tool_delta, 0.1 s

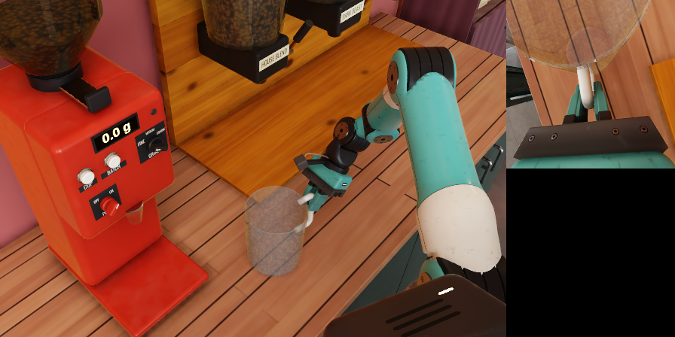R 137 870 779, -45 82 -34, -61 0 79, 14. Camera 1863, 0 70 72, 100 0 0

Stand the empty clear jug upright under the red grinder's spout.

R512499491499500501495
